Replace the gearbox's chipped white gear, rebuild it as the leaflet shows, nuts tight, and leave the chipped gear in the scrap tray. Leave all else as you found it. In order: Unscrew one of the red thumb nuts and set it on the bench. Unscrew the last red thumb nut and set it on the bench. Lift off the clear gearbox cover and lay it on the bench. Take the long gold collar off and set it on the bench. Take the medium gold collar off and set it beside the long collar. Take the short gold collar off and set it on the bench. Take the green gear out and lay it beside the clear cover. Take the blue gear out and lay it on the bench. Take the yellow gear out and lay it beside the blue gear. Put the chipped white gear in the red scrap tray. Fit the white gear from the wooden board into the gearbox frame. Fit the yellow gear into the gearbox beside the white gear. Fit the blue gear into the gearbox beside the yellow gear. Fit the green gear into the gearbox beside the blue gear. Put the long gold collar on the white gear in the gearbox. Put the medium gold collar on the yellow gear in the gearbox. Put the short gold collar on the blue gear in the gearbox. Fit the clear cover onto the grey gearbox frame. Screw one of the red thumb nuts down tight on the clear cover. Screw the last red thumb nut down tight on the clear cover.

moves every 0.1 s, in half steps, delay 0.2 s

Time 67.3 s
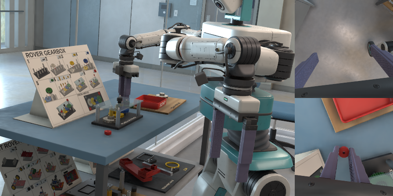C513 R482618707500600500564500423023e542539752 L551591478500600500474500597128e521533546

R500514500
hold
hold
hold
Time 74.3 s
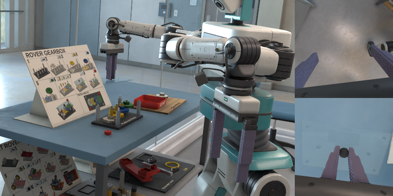C513 R461604768500600498441499419021e532541748 L551591478500600500474500597128e521533546

R497550496
R499532497500498500513
R501514498
R499504497
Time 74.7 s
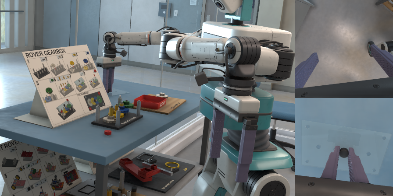C513 R458620770500600500436500423021e530545746 L551591478500600500474500597128e521533546

hold
hold
hold
hold
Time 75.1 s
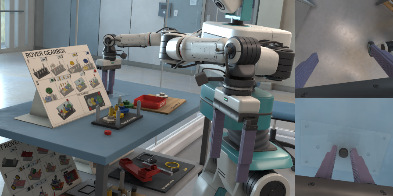C513 R458622770500600500436500423034e529545746 L551591478500600500474500597128e521533546

hold
R500480500
R500454500
R501424494500494500500
R502406483500486500500
R505408460500468500500
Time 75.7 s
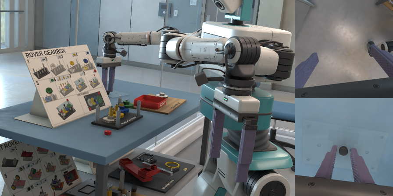C513 R458617769500600500436500423034e530544747 L551591478500600500474500597128e521533546

R507424434501448498494
R510450411501430498500
R512476396498418499500
R513494389498412499500
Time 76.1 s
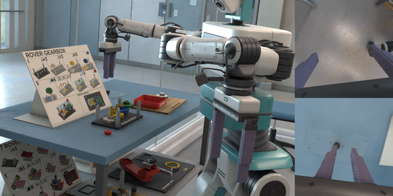C513 R459598761499600500457500410034e533540748 L551591478500600500474500597128e521533546

R513500388498410499500
R513502385499410497500
R513502385499410497500
R513502385496410498500e476502490
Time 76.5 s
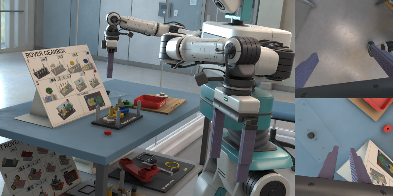C513 R462594737499600501521501402028e536539750 L551591478500600500474500597128e521533546

R513502388496412498500e469500486 Le502496501
R512502387498412499500
R512500387498412499500
R513500388499412497500
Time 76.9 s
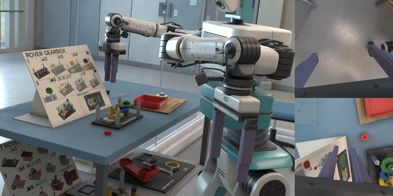C513 R465595713500600500578501438028e531540747 L551591478500600500474500597128e521532546

R513500389498412499500
R513500389498412499500
R513500389500414500500
R513500389500414500500e439506444
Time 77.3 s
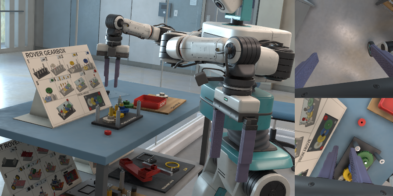C513 R468595688500600500600500501028e519543740 L551591478500600500474500597128e521532546

R512502391498412499500e439502435
R512510396498414499500e445506433
R510518408498422499500e456510441
R507526443500444500500
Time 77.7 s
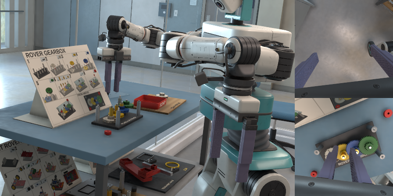C513 R471595663500600501577500564028e506544727 L551591478500600500474500597128e521532546

R503530477499470502500
R500522496497488501500
R500506500498496499500
R500500500
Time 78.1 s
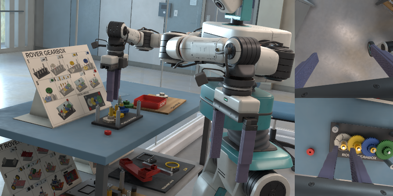C513 R473600650500600501543500590028e499547718 L551591478500600500474500597128e521532546

hold
R500502500
R500514500
R500530500
